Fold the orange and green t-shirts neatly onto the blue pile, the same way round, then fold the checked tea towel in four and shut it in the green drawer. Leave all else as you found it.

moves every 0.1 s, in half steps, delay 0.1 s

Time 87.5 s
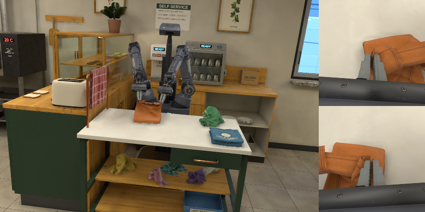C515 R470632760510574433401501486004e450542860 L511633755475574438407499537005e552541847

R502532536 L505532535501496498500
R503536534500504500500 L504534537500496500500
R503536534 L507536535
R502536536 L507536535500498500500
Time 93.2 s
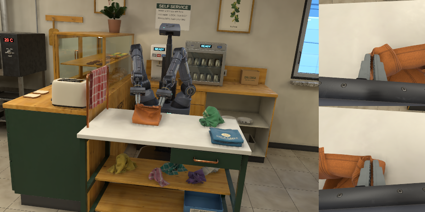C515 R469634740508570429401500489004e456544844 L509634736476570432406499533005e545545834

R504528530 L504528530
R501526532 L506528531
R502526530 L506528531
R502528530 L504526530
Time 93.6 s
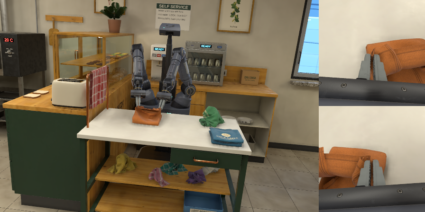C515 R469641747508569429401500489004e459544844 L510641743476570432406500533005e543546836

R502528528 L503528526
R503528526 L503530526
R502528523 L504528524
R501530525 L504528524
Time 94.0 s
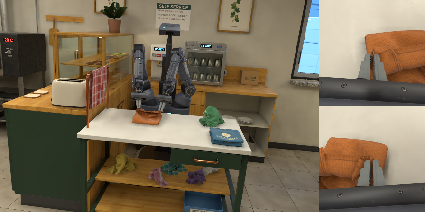C515 R470646752508570429401500489004e461544843 L510647748476570432406499533005e541546836

R501530525 L505530524
R502528521e526504482 L505528524
R502514513e520502487 L502516515
R502504507e507500496
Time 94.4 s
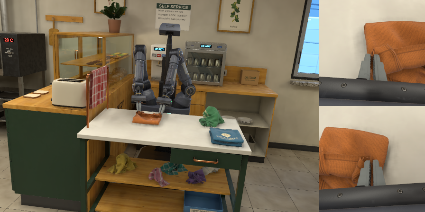C515 R470653757508570429401500489004e464545840 L511653752476570433406499533005e538548835

Re502500499
hold
hold
R500504508 L504504509
R501508517 L503508518
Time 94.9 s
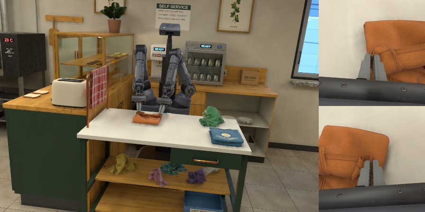C515 R470653757508570429401500489004e465545839 L511653752476570433406499533005e538548835

R502510521 L505512520
R502512521 L504512522
R500514521 L502512521
R500512521 L502512521
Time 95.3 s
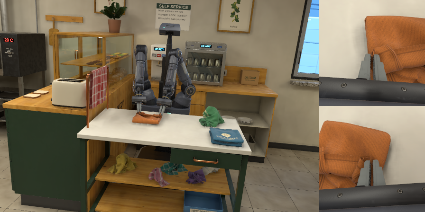C515 R471656761508569429401500489004e467545838 L511656757476570432406499533005e536548836

R502506523 L504508522
R503502526 L505502524
R502500528 L505500526
R501502525499502502510 L503500526498500499503
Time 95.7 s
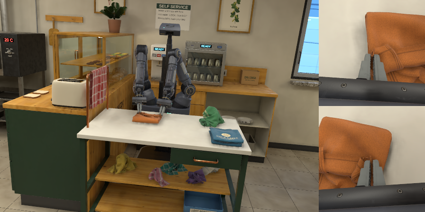C515 R471657765508570429401500489004e467544839 L512658761476570432406499533005e535548838

R500502515500502500504 L504500516
R501500504500500500510 L502500507500498500510
L502500501
R501498502499500502508 L500500500500500500507
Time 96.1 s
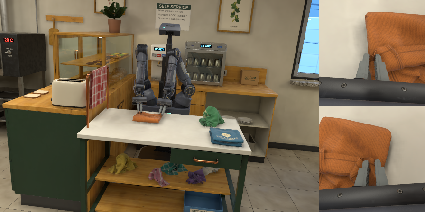C515 R471658769508569428401500489014e468544840 L512658764476569432405500532015e534548841

hold
R502498501500500500500 L501498502
hold
R501498502500500500507 L499498502500500500508
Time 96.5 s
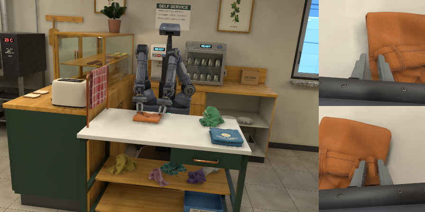C515 R471657769508569428401500489022e468544840 L512658764476569432405500532022e534548841

R501498502
R502498501502500501500 L500498500502500499500
R501488496512502501500 L501488498511500497500
R502478494522504502500 L500478494521498493500
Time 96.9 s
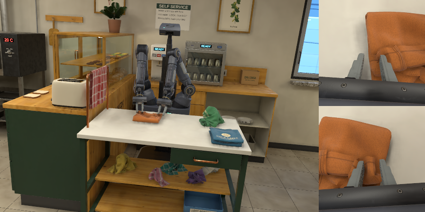C515 R471657769507570429401500489029e468544840 L512658764477570433405500532030e534548841

R502472494526504503500 L500472494525496493500
R500472494527504501500 L498472493526496491500
R500472492529504502500 L498472493527498491500
R500476492528504504500 L498476491527498493500
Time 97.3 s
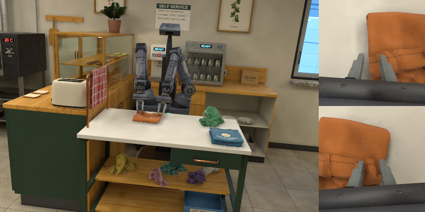C515 R471652767504583445400500493029e464542848 L511652762483583447405500530030e540545843

R503484484526504503500 L498486485525496493500e494506477
R502496478525504501500 L494496477525496493500e483516466
R501504475525504501500 L493504473523498494500e482520455
R503504474525502501500 L493504473523498494500
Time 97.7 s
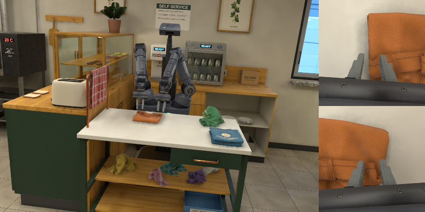C515 R471649763502592460400500495029e464543844 L511650759489592462404500528030e538547839

R506502473525502501500 L491502473523496494500
R503502476522504502500 L493502475523498494500
R502502486514502502500 L496502484514498496500
R503500497 L499500496504500499500
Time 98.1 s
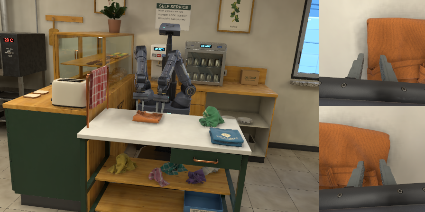C515 R472650757500597477400500498029e466547834 L509651753494597478403500526030e534552828

hold
hold
R498510501502504501500 L496512501502498501500
R493524502504508499500 L492524500504496499500
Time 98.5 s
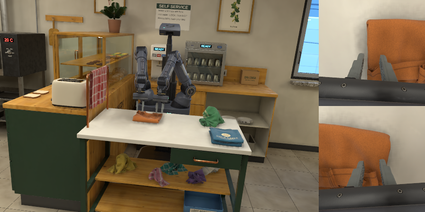C515 R472650757500598480400500498029e467547833 L508651752495598480403500526030e534553827

R493528502504510499500 L490528497507496498500
R495528503506510500500 L488528499
R495528503506508500500 L487528501504498499500
R494524505504508499500 L491526502506496500500
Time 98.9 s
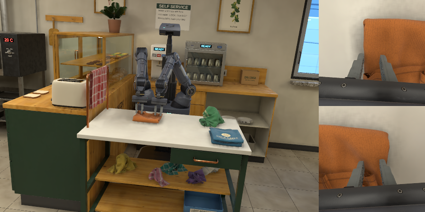C515 R470656757499599484400500505029e468550828 L506657751496599484403500524030e530556823

R499514516 L496516515
R504504528502502501500 L502504530
R507498535 L506496537
R504498537 L507498535
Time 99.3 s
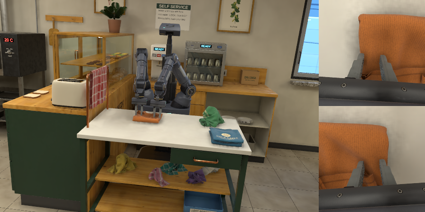C515 R470660760499599486400500508029e469550827 L505661754497599487402499522030e529557823

R504498537 L507498535
R507498535 L505498535
R507498535 L507498535
R507498535 L507498535
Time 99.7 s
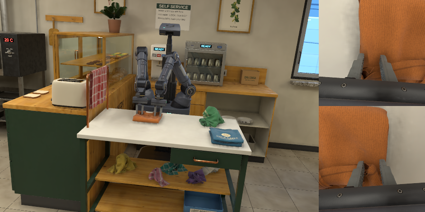C515 R471660767499599486400500509029e468548832 L506660762496599487402499522030e530554828

R507500535 L507498535
R505500535 L507500535e499492525
R505498535 L507500535
R505498535 L505498533
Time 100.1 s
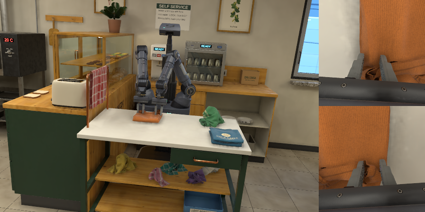C515 R472660775499599486400500508029e468545837 L507660769496599487402499522030e532552833

R504498522 L503498520
L502500509
hold
hold
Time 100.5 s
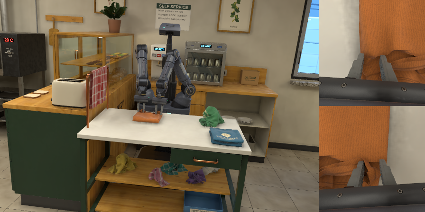C515 R473660779499599486400500508029e467544840 L508660773496599487402499522030e532551836

hold
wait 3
R502500513 L502498513
R505500526502500501500 L505500526502500499500
R506500531 L506500531
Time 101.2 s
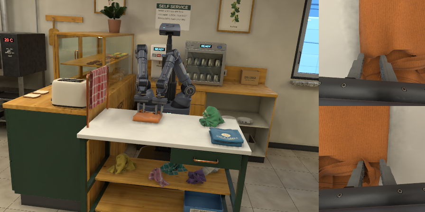C515 R473660780499599487400500508029e467544841 L508661774496599487402499522030e532550837

R506500531502500501500 L506500531502500499500
R506500531502500501500 L506500531
R506500531502500499500 L506500531502500501500
R504502530504500499500 L506500531502500501500
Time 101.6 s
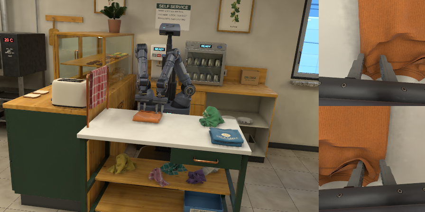C515 R474660787499599488400500508029e466542845 L509661782497599489402500522030e534548841

R506502531 L506500531504500499500
R505500533502500501500 L506502531
R504500530502500501500 L506500531
R506500531504500501500 L506500531502500499500
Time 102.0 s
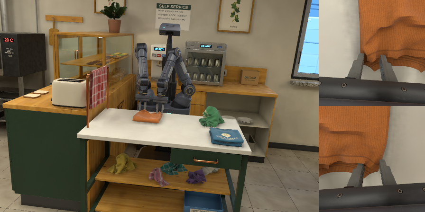C515 R475661794499600490400500509029e466541848 L510661788498600491402500522030e536547844

R506500531 L504500530
R506500531502500499500 L506502531504500499500
R504496528502500499500 L504496528
R503476520 L507476519
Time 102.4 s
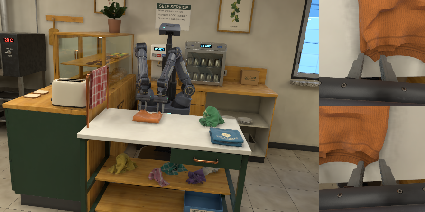C515 R476661799499600492400500509029e465541851 L511661794498600493402500522030e537546846

R501456513 L509454511
R502446509 L510444507
R502446507502500501504 L513444504500502500500e538486528
R505450504 L535448495502506501500e547484516
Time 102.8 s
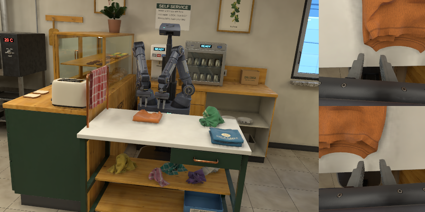C515 R476652802500600493400500509029e457540862 L513652797498600493403500522030e546542853

R508454502502500501508 L555452489502512499500
R510458501504500501500 L567456486502514499500
R512458503504500499504 L569454484502516499500
R512458503504500499500 L569454484505514497500
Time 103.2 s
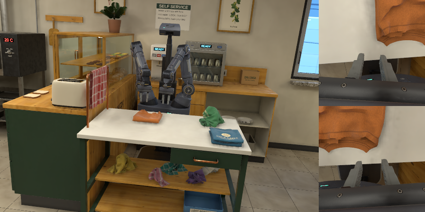C515 R478642803499600495400500509041e453540867 L525642794498600495405499531030e561539853

R510458503504500499504 L569454484505514497500
R510458503 L567454484502514499500
R512460501504500501504 L565454483502514499500
R512458501 L567454486503516497500
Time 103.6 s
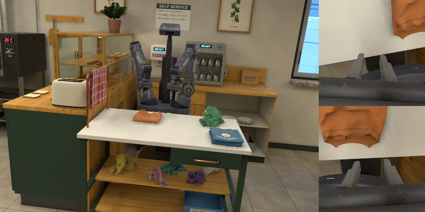C515 R480633803500600498400500509049e451541869 L540631790498600498409499541030e577538852

R510462503504500499500 L564458487503514497500
R505476504 L540474493
R501492502 L511490497500502500500
L499498502
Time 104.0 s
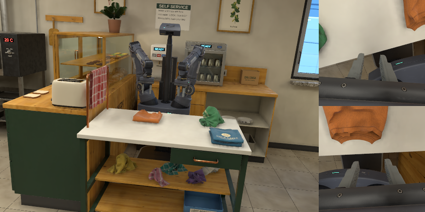C515 R482626803500600500400500509049e451541870 L550625787499600500412499548030e586539851

hold
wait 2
R499500502
L498500501
R499500502 Le487498502
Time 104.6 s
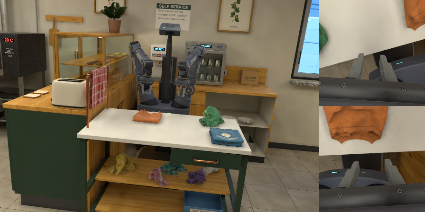C515 R482626803500600500400500509049e450541870 L550625787499600500412499548030e586539851

hold
R499500502
hold
R502504494500508500505 L506496500500502500500
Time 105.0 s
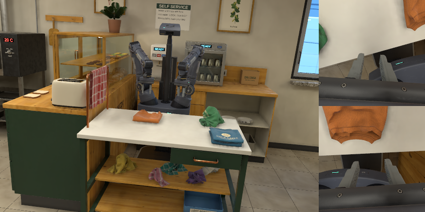C515 R481627803500600500400500509049e450541870 L550625787499600500412499548030e585539852

R505512483500522500500 L515492498500506500500
R507518475500532500510 L522490496500508500500
R508520473500534500500e540494476 L523490494500508500500
R506520473498536499505e543494475 L523490494500508500500
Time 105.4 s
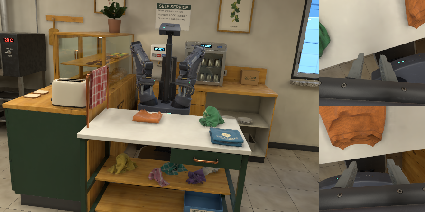C515 R482629800500600501403500523059e455540866 L552623786499600500414499551030e588540852

R506518473498534501500e537496473 L523490494500506500500
R505520474500534500505e535498471 L522490496500506500500
R505520474500534500500e533502472 L522490496501508498500
R508520473498536499505e534502470 L522488496498508499500
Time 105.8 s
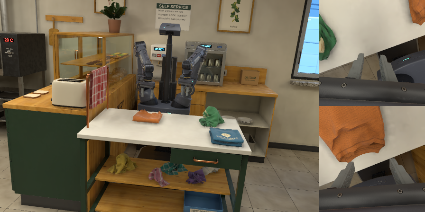C515 R483634793500600500412500547069e463539860 L557621785499600501417499556030e592541851

R508518473498534499500e533502472 L520488495498508499500
R507520475500536500505 L523490494500508500503
R505520474500536500500 L523490494500508500500
R505518474498534499505 L520490495500508500500
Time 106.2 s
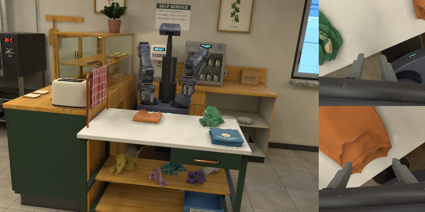C515 R485639787500600500428500569079e471540853 L562619783500600500421499561030e596542851

R505518474498534499500 L520490495500508500500
R506520473500534500505 L522490496500506500500
R505520474500534500500 L522490496500506500500
R506520473500536500505 L520488495501508498500
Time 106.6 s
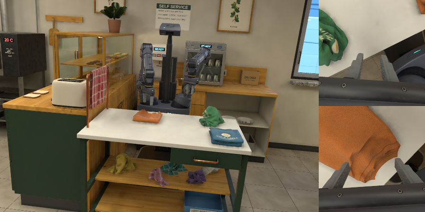C515 R486643781500600500449500586089e478542846 L567617781499600500424499565033e599543851

R505520474498536499500 L520488495501508498500
R506520473498534499505 L520490495500508500500
R507518475500534500500 L522490496500508500500
R506518473500534500505 L523488494498508499503
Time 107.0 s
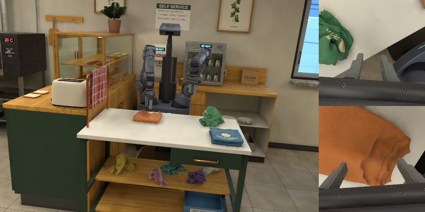C515 R488648774500600500476500597099e486546838 L572615780499600501429499570033e602544851

R505520474498534499500 L522488496498506499500
R505520474498534499505 L520490495500506500500
R505518474500534500500 L520490495500508500500
R504522480501526498500 L515492498500506500500
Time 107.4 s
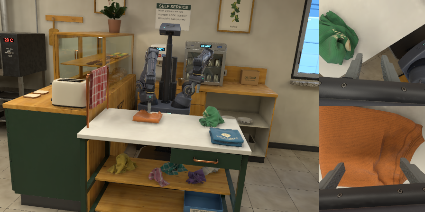C515 R489653768500600500503500600109e492550832 L577613778500600500433500574036e604544851

R502528492500514500500
R498532499
R499532502
R499528502
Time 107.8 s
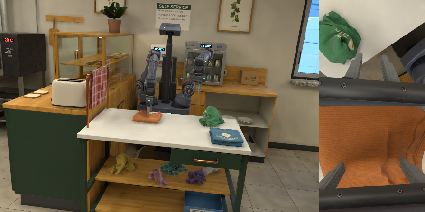C515 R489659765499600501512500599109e494553827 L579612777499600500434499575036e604545851

R499522502 L499498502
R498516501
R498514501
R499510502
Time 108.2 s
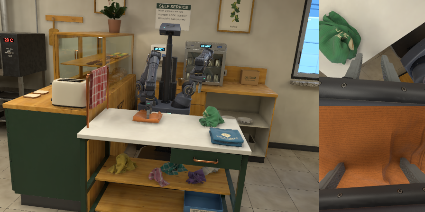C515 R489664765499600500512500599109e494555825 L579612777499600500434499575036e604545851

hold
R499502504
hold
hold
R502502501500490500500
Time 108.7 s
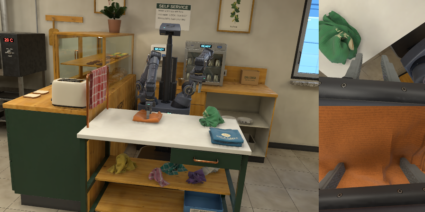C515 R489665765499600500512500599109e494555825 L579612777499600500434499575036e604545851

R502502501500482500500
R502502499501480498500
R502502499501480498500
R504502499500478500500
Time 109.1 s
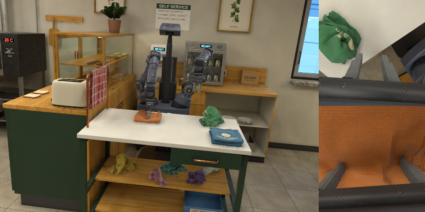C515 R490665765500600500503500600109e493555825 L579612777499600500434499575036e604545851

R504502499500478500500
R504502499500478500500
R502502499500480500500
R502502499502480501500
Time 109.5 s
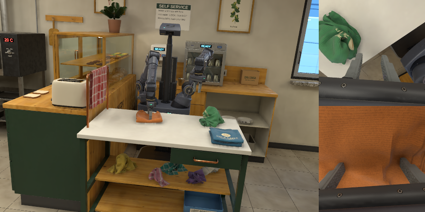C515 R491665764500600499487501599109e492555824 L579612777499600500434499575036e604545851

R502502501502478501500
R504502501500478500500
R504502499500482500500
R502502501500488500500
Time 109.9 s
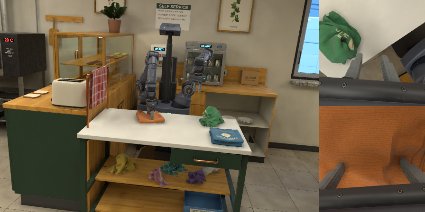C515 R492665764500600500472500596109e490555824 L579612777499600500434499575036e604545851

hold
hold
hold
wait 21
R502502501500486500500
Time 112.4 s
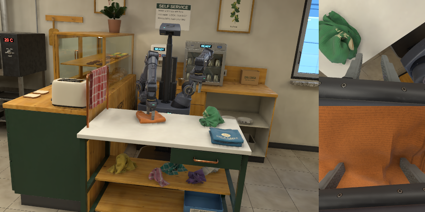C515 R492665764500600500468500595109e490555823 L579612777499600500434499575036e604545851

R504502499500474500500
R504502499502468501500
R504502499502468501500
R506502500500468500500
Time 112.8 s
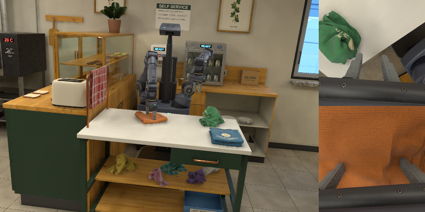C515 R493665763500600500451500587109e488555823 L579612777499600500434499575036e604545851

R506502500500468500500
R504502499500468500500
R504502499500468500500
R506502500499468502500
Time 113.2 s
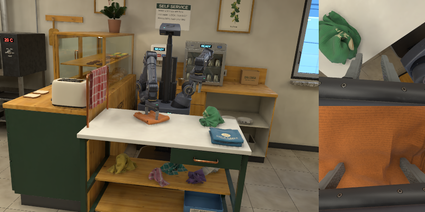C515 R494665762500600500433500574109e486555822 L579612777499600500434499575036e604545851

R506502500499468502500
R504502499500468500500
R504502499500470500500
R504502499500468500500
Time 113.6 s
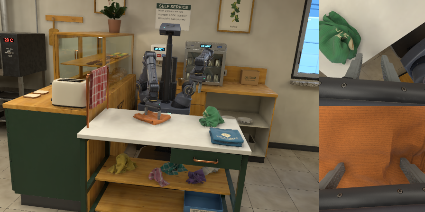C515 R496665762500600500418500557109e485555821 L579612777499600500434499575036e604545851

R506502500500468500500
R504502499502468501500
R504502499502468501500
R504502499500468500500e501504496
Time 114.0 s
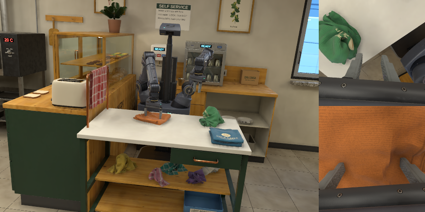C515 R497665761500600500407500536109e483556820 L579612777499600500434499575036e604545851

R506502500500468500500
R506502500499468502500
R504502499499468502500
R504502499500468500500
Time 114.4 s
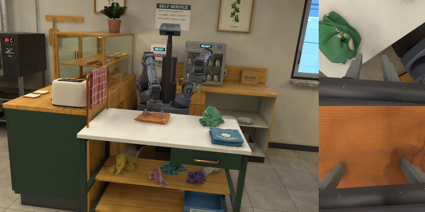C515 R499665760500600500401500514109e482556819 L579612777499600500434499575036e604545851

R504502499500468500500
R504502499500468500500
R504502499500468500500
R504502499499468502500
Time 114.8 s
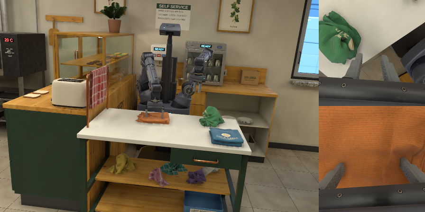C515 R500665760501600500401501488109e480557818 L579612777499600500434499575036e604545851

R504502499499470502500
R506502500500470500500
R504502501500468500500
R504502501499468502500
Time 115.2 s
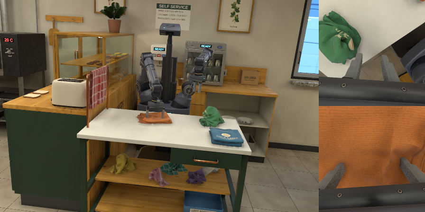C515 R501665759500600500405500469109e479558817 L579612777499600500434499575036e604545851

R504502499499468502500
R504502499500468500500
R502502501500468500500
R502502501499468502500
